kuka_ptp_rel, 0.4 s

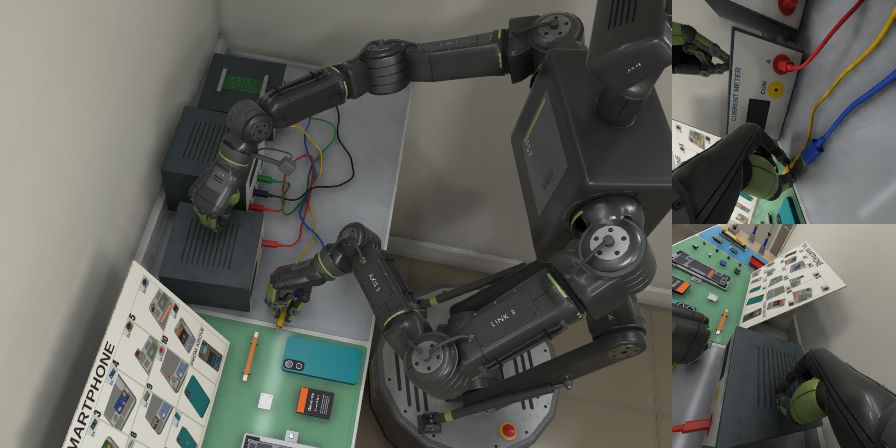R joints 67 12 -62 50 74 -55 -24, 646 -25 118, 4 4 -100, 61 79 5, 0, tips 12 39 122, 17 50 123, 7 45 63, -10 43 56, -22 42 51. L joints 55 22 -90 91 6 -83 50, 524 113 14, 21 55 -81, -95 33 -3, 1, tips 15 -34 124, 16 -57 125, 6 -44 73, -10 -41 65, -21 -39 59. Torso joints 460. Base. Camera 562 750 1345, -10 -53 -84, -100 5 8

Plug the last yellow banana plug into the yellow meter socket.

L: PTP_REL {A1 2.12, A2 3.84, A3 -0.53, A4 6.30, A5 0.90, A6 3.52, A7 -4.72}
L: GRIP(0.4)
L: SET_thumb({thumb_x 0.1, thumb_y 0.8, thumb_z -0.1})
L: SET_index({index_x -0.7, index_y -0.5, index_z 0.6})
L: SET_middle({middle_x 0.0, middle_y -0.1, middle_z -2.3})
L: SET_ring({ring_x 0.0, ring_y 0.0, ring_z -2.3})
L: SET_little({little_x 1.0, little_y -1.0, little_z -2.0})
